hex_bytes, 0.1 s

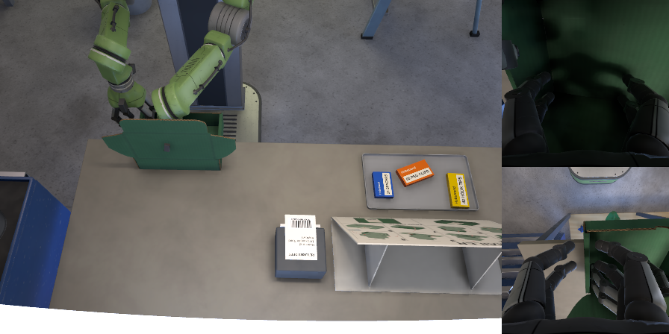R -318 994 651, 2 100 -6, 100 -2 -2, 29, tips 18 -23 147, 18 22 146, -18 23 146, -18 -23 146. L -239 1047 572, -21 98 -1, 98 21 -1, 108, tips 18 63 147, 18 -60 148, -18 -60 148, -18 64 147. Base. Camera 1898, 0 89 45, 100 0 0

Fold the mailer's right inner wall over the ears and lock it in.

7E97BE805800800800C2A80080080080080080080080080080080080080080080080080080021980080080080080080080080080080080C7F7800800800
